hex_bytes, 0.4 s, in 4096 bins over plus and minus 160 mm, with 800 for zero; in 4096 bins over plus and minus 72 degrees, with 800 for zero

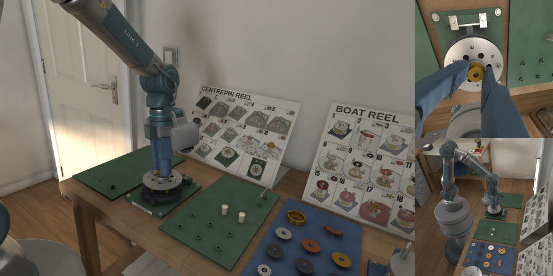R -95 342 591, 8 99 -12, 56 -14 -82, 26. Base. Camera 431, 3 37 93, 100 -7 0

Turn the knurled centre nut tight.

7897CC7FA802736D95BA9800800800
